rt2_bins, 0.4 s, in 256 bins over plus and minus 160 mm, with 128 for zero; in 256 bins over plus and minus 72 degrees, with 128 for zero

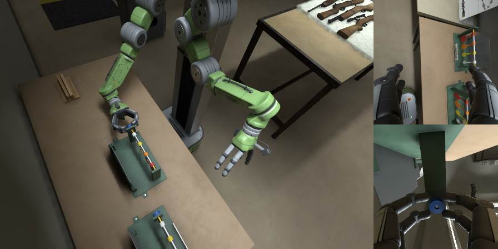R 434 165 126, 8 100 0, -100 8 4, 21, tips 19 -18 131, 18 19 131, -18 19 130, -18 -18 131. L 219 589 260, 43 27 -86, 90 -13 41, 126, tips 18 74 147, 18 -74 147, -18 -74 147, -18 74 147. Base. Camera 574 616 948, -39 -33 -86, -78 61 12

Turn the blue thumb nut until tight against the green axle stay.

0 128 128 129 124 87 129 217 128 128 128 128 128 128 128 126 129 128 128 128 128 128 128 128 128 128 0 128 128 128 128 128 128 128 128 128 128 128 128 128 128 128
